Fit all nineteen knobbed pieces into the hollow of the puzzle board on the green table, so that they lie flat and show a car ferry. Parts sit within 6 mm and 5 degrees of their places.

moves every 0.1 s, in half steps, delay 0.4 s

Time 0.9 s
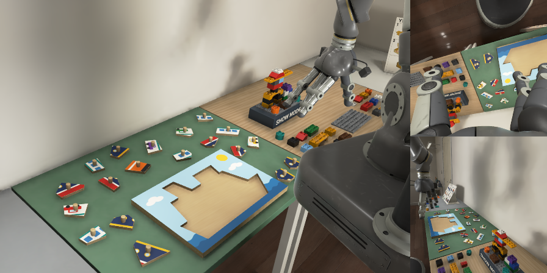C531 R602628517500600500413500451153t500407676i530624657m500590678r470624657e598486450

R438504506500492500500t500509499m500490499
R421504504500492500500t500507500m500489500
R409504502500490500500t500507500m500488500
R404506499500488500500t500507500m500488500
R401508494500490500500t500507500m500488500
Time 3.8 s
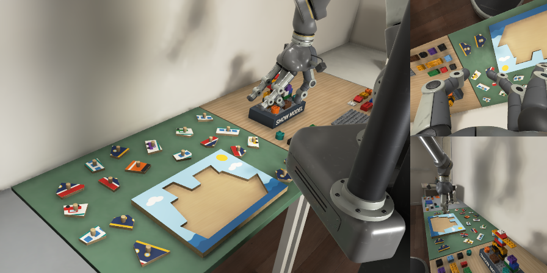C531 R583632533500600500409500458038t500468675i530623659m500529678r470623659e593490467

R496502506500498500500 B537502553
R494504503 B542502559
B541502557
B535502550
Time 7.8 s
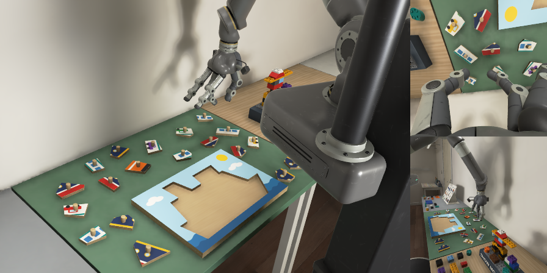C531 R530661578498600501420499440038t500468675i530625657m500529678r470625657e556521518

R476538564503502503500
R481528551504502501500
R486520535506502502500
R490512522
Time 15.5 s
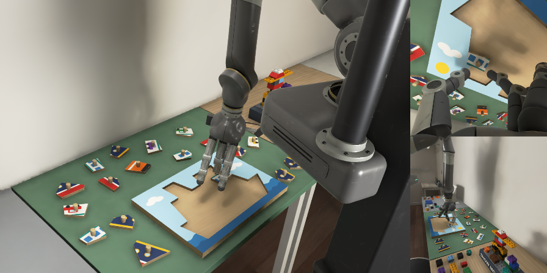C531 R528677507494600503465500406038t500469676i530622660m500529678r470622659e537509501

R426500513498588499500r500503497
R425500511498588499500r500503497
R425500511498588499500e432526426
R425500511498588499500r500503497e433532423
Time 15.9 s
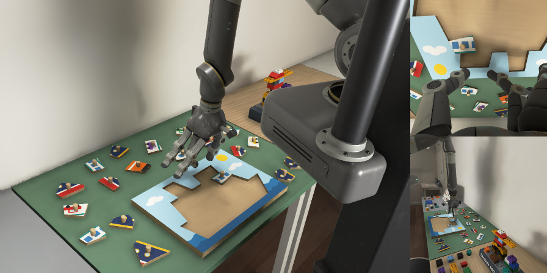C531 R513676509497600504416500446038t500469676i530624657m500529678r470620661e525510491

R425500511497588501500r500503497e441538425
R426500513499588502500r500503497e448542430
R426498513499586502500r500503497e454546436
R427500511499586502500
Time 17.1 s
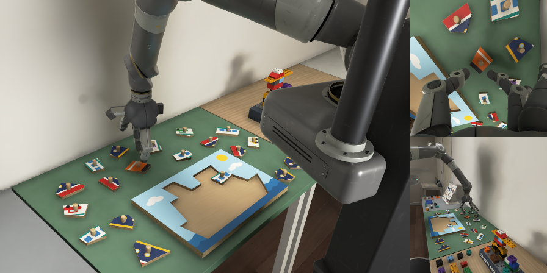C531 R469679516500600500468500595038t500468676i530624657m500529678r470617664e496536456

R500502500r500504496
hold
hold
hold
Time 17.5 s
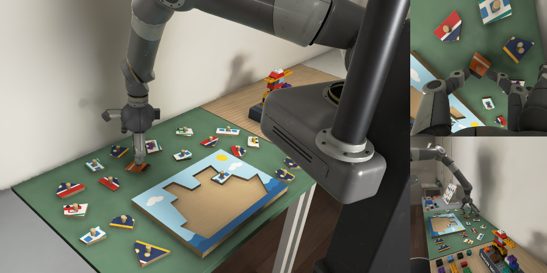C531 R467682516500600500475500597038t500468676i530624657m500529678r470621660e495538457

R502508501t500505500m500495500
R503518503
R503522503t500505500m500495500
R501520503t500505500m500494500
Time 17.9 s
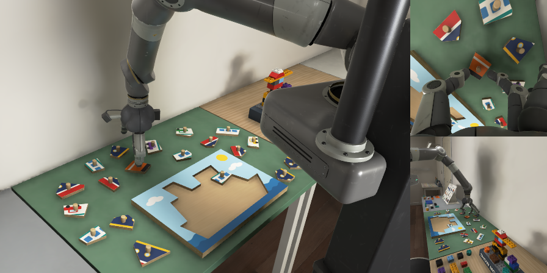C531 R467682516500600500475500597038t500468676i530624657m500529678r470624657e495538457

R500514500t500505500m500494500
R500508500t500505500m500494500
R500504500t500505500m500494500
Rt500505500m500494500
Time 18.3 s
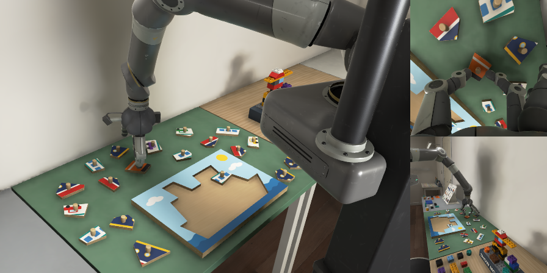C531 R467685517500600500475500597028t500473676i530624657m500524678r470624657e495542459

R500502500t500505500m500494500
R502502501501500498500t500505500m500494500
Rt500501500m500498499
R500498500t500504498i500498502m500493496r500498502
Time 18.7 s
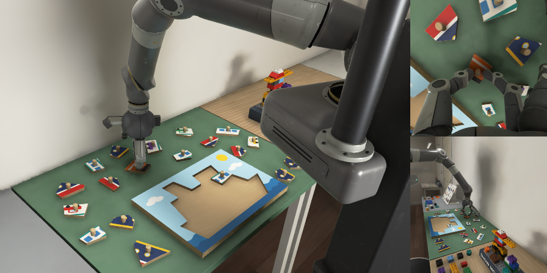C531 R467687517500600500475500597015t500479676i530624657m500517678r470624657e495543459

R500494500t500507497i500494505m500487494r500493506
R500486500t500509496i500493506m500485493r500493506
R503476497500494500500i500492506r500492506
R506468494500488500500t500509496i500492506r500492506e503470491
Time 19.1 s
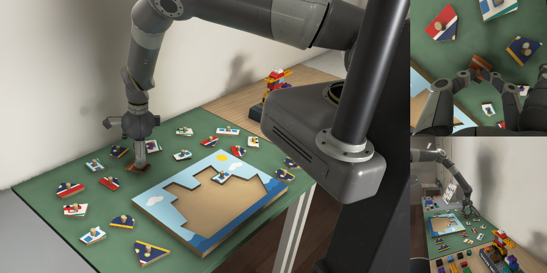C531 R467687517500600500475500597010t500481676i530624657m500514679r470624657e495543458

R512462489500474500500t500509497i500492506r500492506e507458492
R518460483500458500500i500492505r500492505e511448497
R524466479500444500500i500492505r500492505
R530476472500432500500i500492505r500492505
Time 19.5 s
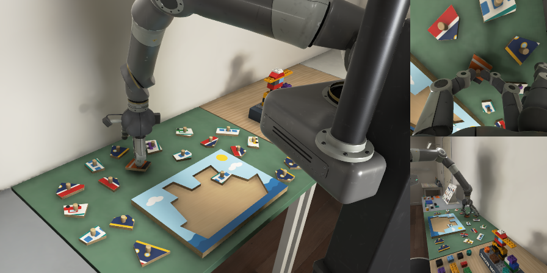C531 R468683516500600500472500596007t500483675i530616664m500513678r470616664e495539457

R535488470500424500500i500492505r500492505
R536496468499420497500i500492504r500492504
R536498468499418497500
R536500468500418500500i500495502
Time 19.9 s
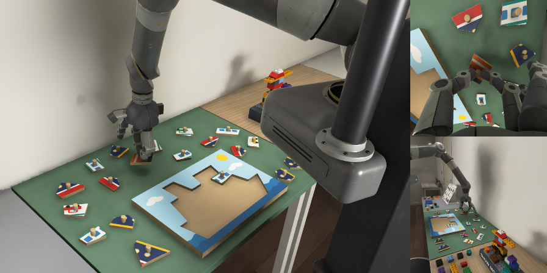C531 R472676512500600501440499580007t500483675i530607670m500513678r470606670e499526459

R538500468500418500500i500496502r500497501
R538500468499420497500
R535500470499420497500
R536500468500420500500
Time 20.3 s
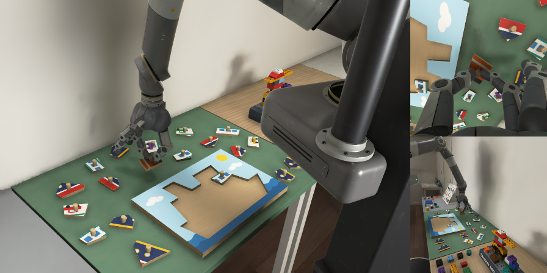C531 R480675505500600501404500530007t500483676i530598675m500513678r470597675e505517467

R536498468500420500500
R536500468498420499500
R534500467498420499500
R535500470500422500500
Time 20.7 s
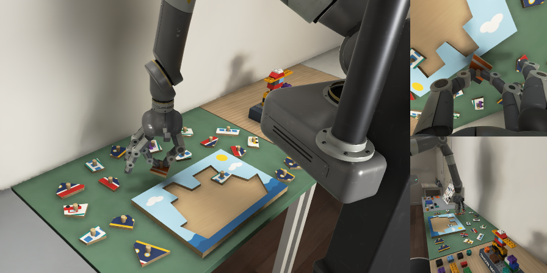C531 R488675498500600500405500467007t500483676i530594677m500513678r470595676e511512474

R532502473500430500500
R527504475501440498500
R520508484501458498500
R513512487500472500500
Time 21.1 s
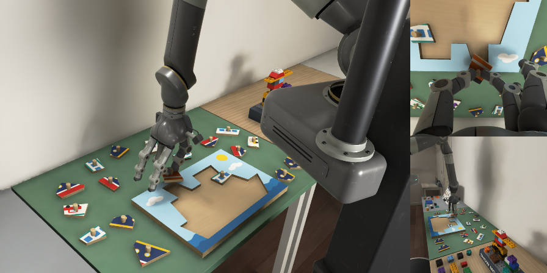C531 R496675491500600500443500418007t500483676i530594677m500513678r470595676e515509478

R509514492500482500500
R505514497500492500500
R500514500500498500500
R500512500
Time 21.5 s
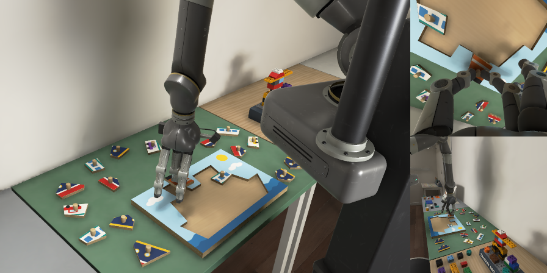C531 R501676486500600500480500402007t500483676i530594677m500513678r470595676e515510478

R500510500
R500508500
hold
hold
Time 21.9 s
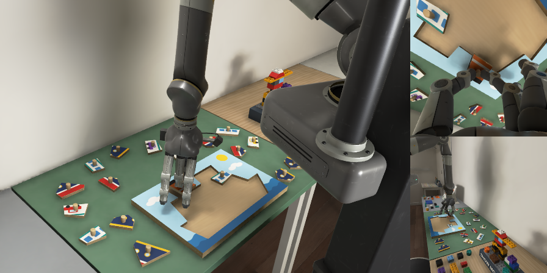C531 R502679485500600500486500401007t500483676i530594677m500513678r470595676e514513478

R502500501
hold
hold
hold
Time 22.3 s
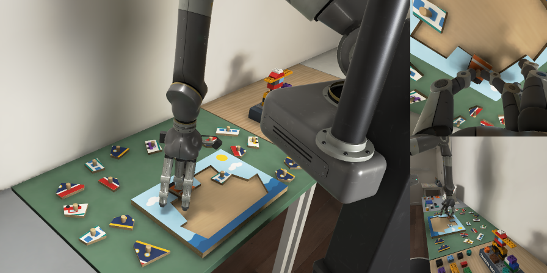C531 R502681485500600500486500401007t500483676i530594677m500513678r470595676e513514478

R501502498
R503506499
R502510501500502500500
R499512502
R497512501
R494510504
R489506507
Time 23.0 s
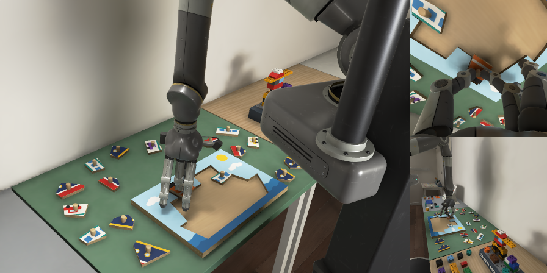C531 R503682485500600500486500401007t500483676i530594677m500513678r470595676e513515479

R488502511
R491502508
R494502504
hold
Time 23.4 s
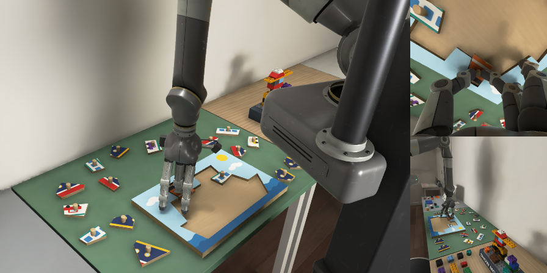C531 R502684486500600500485500401007t500483676i530594677m500513678r470595676e512517479

hold
hold
R500498500t500504498m500493497
Rt500499500m500499500
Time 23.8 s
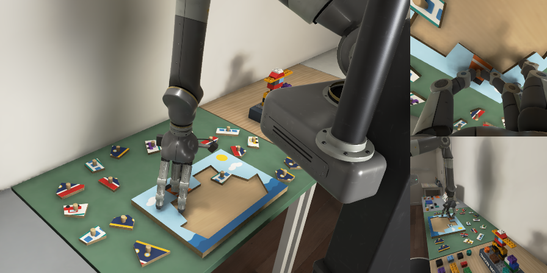C531 R500685487500600500485500401007t500483676i530594677m500513678r470595676e512518480

Rt500498500m500501500
Rt500497500m500502500
Rt500497500m500504500
R500498500t500492500i500509496m500509500r500508496
R500490500t500489500i500517491m500513500r500517491
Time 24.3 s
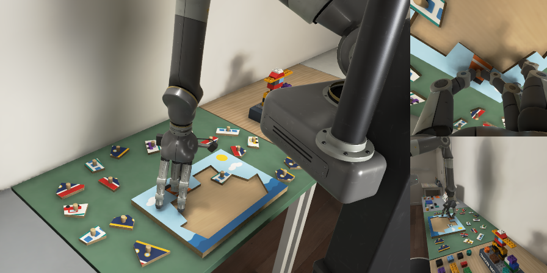C531 R500684487500600500485500401010t500482676i530594677m500514678r470595676e512517480

R502482501i500521487r500517490
R501474509500502500500i500519487r500516489
R501468522500506500500i500514490m500503500r500514490
R502470543500510500500i500508493
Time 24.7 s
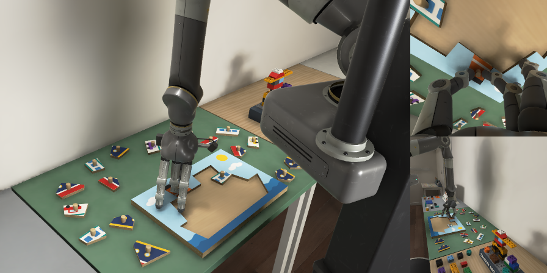C531 R500684487500600500485500401021t500476676i530599675m500521678r470599674e512517480

R504478565500516500500t500499500i500504497r500506495e530486531
R502488589498522499500i500504496r500502498e532500542
R502496606498526499500i500504496r500502498
R504500613500528500500i500502498r500504496
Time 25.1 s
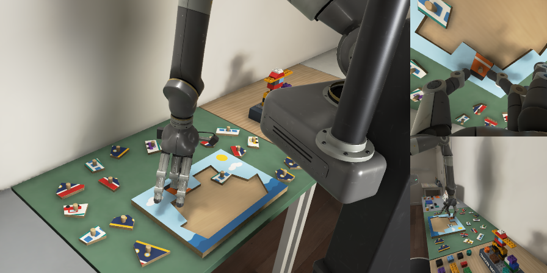C531 R500678491500600501482501402037t500469676i530622659m500529678r470621660e517511482

R506500614502528501500
R505504599502526501500
R504510583500522500500
R503516560500516500500r500503497
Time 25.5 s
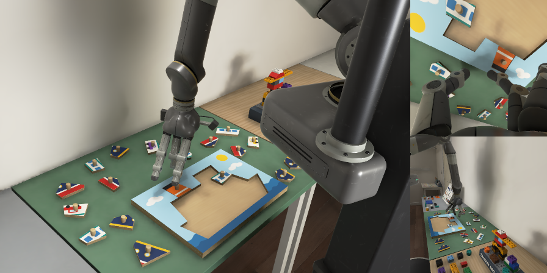C531 R500676511500600500465500406038t500468676i530625657m500530678r470622660e524513492

R502520543502510501500
R501518523502506501500r500503497
R499514510
R499510502
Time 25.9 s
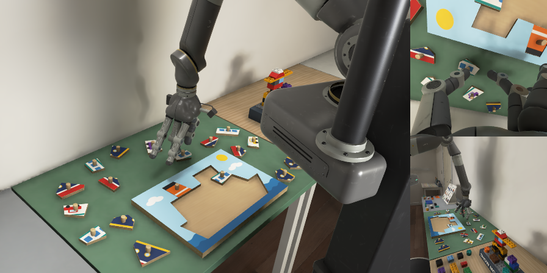C531 R502677532500600500449500414038t500468676i530625657m500530678r470622660e528519501

R499504502r500503497
R500502500
hold
Rr500503497
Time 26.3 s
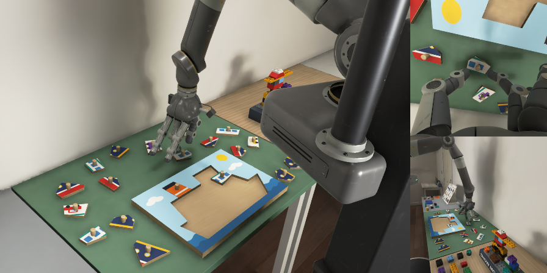C531 R502681536500600500445500416038t500468676i530625657m500530678r470621660e528523503

hold
R500500500t500504500m500496500r500505495
R500510500t500505500m500495500
R500520500m500495500
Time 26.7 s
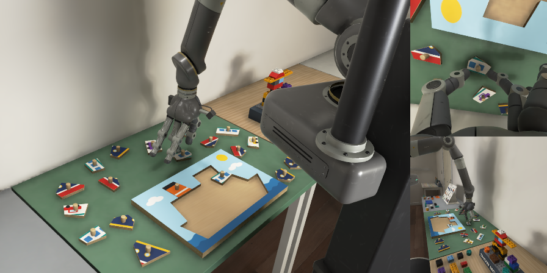C531 R502682537500600500446500416038t500468676i530625657m500530678r470619662e528523503

R500522500t500505500m500495500
R500520500t500505500m500495500
R500514500t500505500m500495500
R500508500t500505500m500495500
R499504502t500505500m500495500
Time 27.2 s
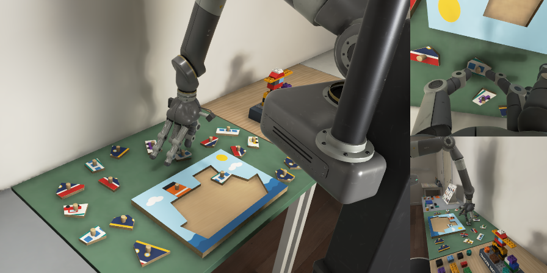C531 R502685537500600500446500416028t500473676i530625657m500524678r470619662e527526503

Rt500505500m500495500
Rt500505500m500495500
Rt500505500m500495500
Rt500501500m500498499
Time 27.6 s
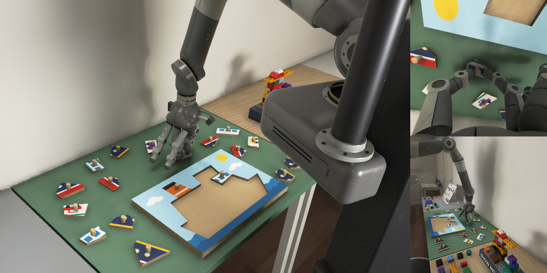C531 R502687537500600500446500416016t500479676i530625657m500518678r470619662e527528504

Rt500503498i500497503m500493497r500504496
R501494498t500507497i500493506m500488495r500500499
R501486498t500509496i500493506m500485494r500496503
R501476492i500492506m500486494r500495504
R502468482t500509497i500492506m500486494r500496503
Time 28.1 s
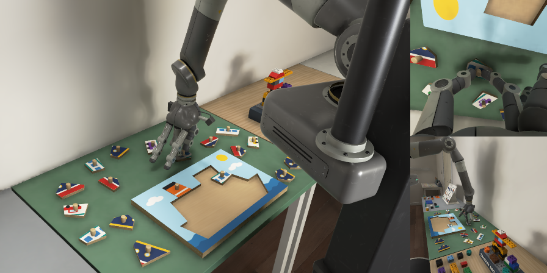C531 R502687537500600500446500416010t500482676i530625657m500515679r470619662e527528504

R503464461500498500500i500492506r500497502
R504462438500496500500i500492505
R505466415498494499500i500492505r500499500e487450458
R505474398498494499500i500492505r500501499e479456449
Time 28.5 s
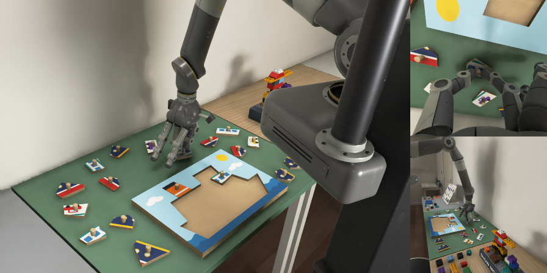C531 R502684535500600500446500416007t500483675i530616664m500514678r470611668e528523502

R507488386500494500500i500492505e474466447
R508496380500492500500e470476446
R507498378498492499500
R508500380498492499500
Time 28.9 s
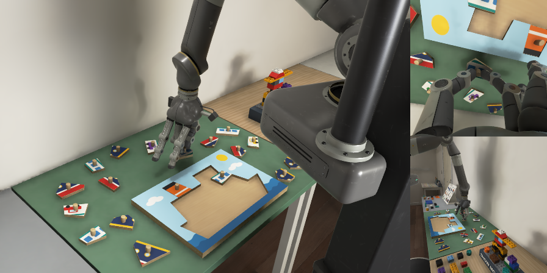C531 R503676520500600500449500414007t500483675i530606670m500514678r470605672e525513493

R508502395498492499500
R507506411498494499500
R503512435500496500500
R502516456
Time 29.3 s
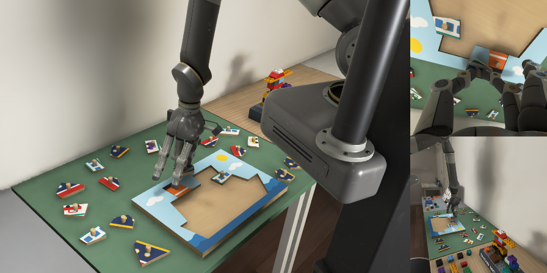C531 R504675493500600500453500412007t500483675i530600675m500514678r470603673e518508481

R503516473498498499500
R501516485
R499514496
R500512500
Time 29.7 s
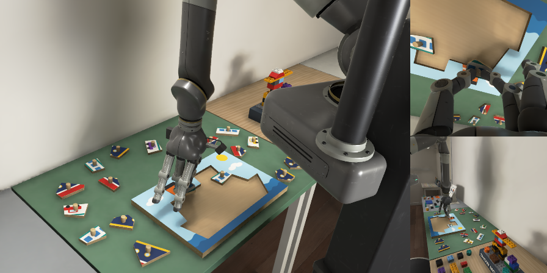C531 R505677476500600500457500410007t500483675i530600675m500514678r470603673e512509472

hold
R502504501
R500502500
hold
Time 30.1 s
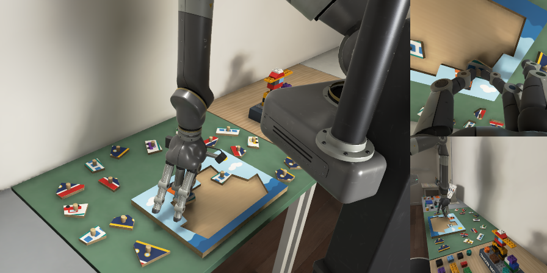C531 R505680473500600500458500409007t500483675i530600675m500514678r470603673e511512472

R500500500502500501500
hold
hold
R499502502
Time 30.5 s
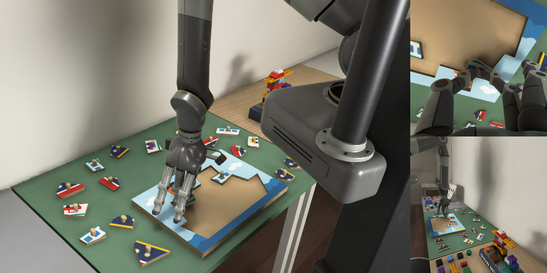C531 R505681473500600499458499409007t500483675i530600675m500514678r470603673e510513473

R501504503500502500500
R501508503
R500512500
R498512499
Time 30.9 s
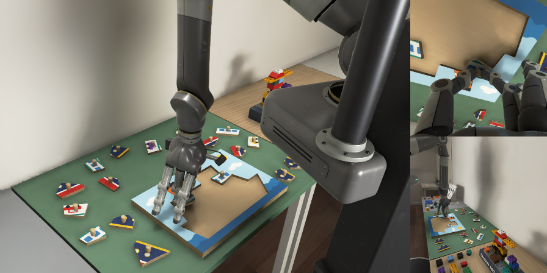C531 R505681473500600500458500409007t500483675i530600675m500514678r470603673e510513472

R496510501
R496506501
R496504501
R496502501
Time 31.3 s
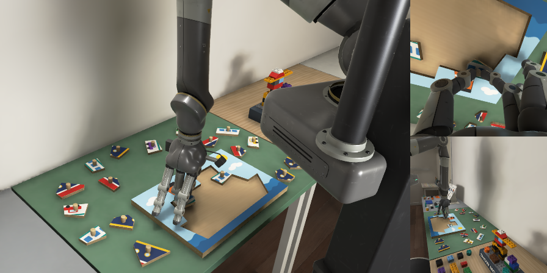C531 R505683474500600500457500410007t500483675i530600675m500514678r470603673e509515473

R496500501
hold
hold
Rt500507498i500499500m500489496r500504498
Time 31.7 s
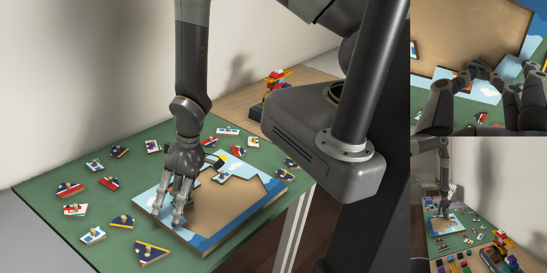C531 R504685474500600500457500410007t500483675i530600675m500514678r470603673e508517473

R500498500t500502499i500499500m500496499r500501499
Rt500499500i500501500m500501500r500499500
Rt500498500i500501500m500502500r500499501
Rt500497500m500503500
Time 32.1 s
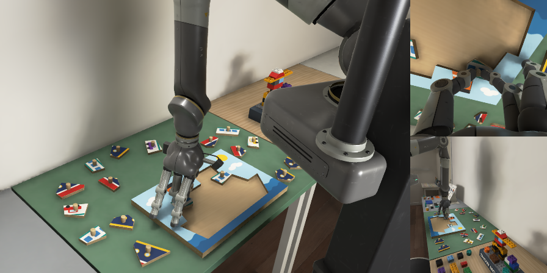C531 R504684474500600500457500410007t500483676i530600675m500514678r470603673e508517473

R500498500t500496500m500504500
R500492500t500488500i500512493m500512500r500510493
R500482500i500514491m500512500r500511493
R492474497500496500500i500512492r500510493
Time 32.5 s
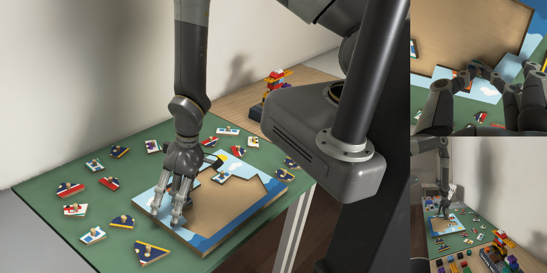C531 R504684474500600500457500410012t500481676i530600675m500516678r470604673e509516473

R480468496500492500500i500512490r500509493
R460470495500484500500t500498500i500514489
R440478490501474498500i500511491
R418490487501464498500i500508494r500505496
